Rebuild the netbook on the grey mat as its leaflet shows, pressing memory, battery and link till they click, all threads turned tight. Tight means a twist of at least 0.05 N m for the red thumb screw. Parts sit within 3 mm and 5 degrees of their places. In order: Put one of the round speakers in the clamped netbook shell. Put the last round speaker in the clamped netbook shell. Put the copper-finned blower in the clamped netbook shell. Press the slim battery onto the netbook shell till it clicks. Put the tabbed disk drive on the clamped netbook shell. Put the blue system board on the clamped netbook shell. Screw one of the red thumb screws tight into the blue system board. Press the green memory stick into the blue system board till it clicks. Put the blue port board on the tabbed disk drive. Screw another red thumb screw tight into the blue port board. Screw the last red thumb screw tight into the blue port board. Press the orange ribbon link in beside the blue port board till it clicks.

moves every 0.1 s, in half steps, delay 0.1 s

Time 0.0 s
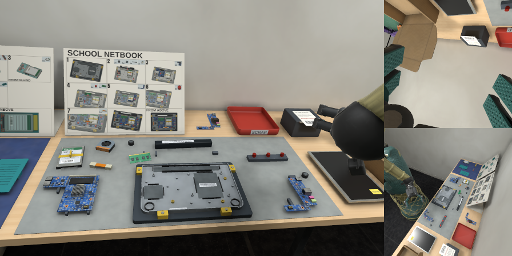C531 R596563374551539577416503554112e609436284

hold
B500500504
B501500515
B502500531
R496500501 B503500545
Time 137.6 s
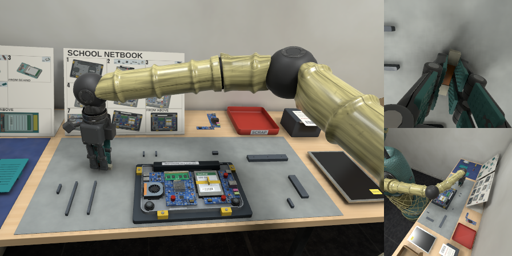C531 R444626404501600501511499599014e561542392

R500472498
R502448498500500502500e510480501
R506430497500500504500e520472502
R521430491499498508500e545468508
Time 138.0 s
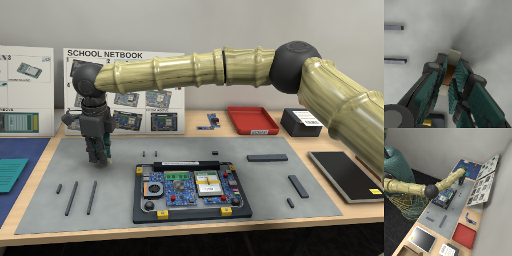C531 R444617404499600501511499599014e562539392

R539444481498496516500
R558468475497494526500
R570486470496494532500e638508527
R577496465498492534500e640524523
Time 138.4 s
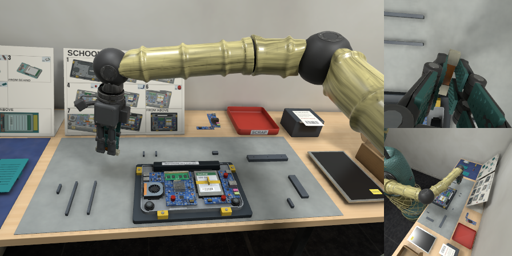C531 R454607400485599501508501600014e578533395

R579498463498492530500e639526515
R581500464499492522500e626516505
R581502464500492514500e609514499
R581502466503492506500e589508495
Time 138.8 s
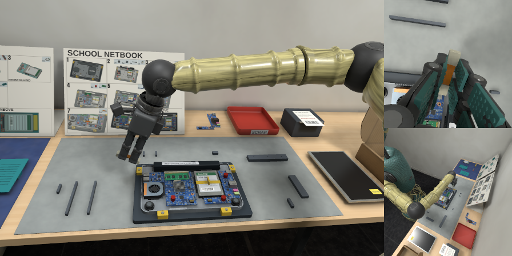C531 R471607392466594500502501600014e607537397

R581502466504494500500
R581502464502494496500
R581502464503492492500e564492488
R581502466504492486500e554486487
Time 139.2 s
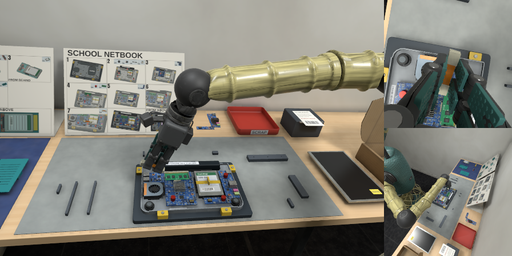C531 R488607384465594501497498600014e625537395

R581502466502492480500e540478487
R581504464501492472500e524472489
R579506465502494468500e509470491
R572516469500494466500e497476496
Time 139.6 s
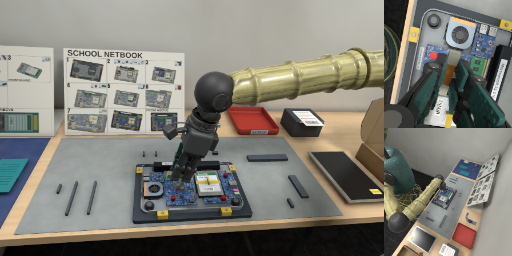C531 R506607376479598501491497600014e635533392

R561524475500494468500e488486501
R538536483499496476500
R519538490498498484500
R508530497
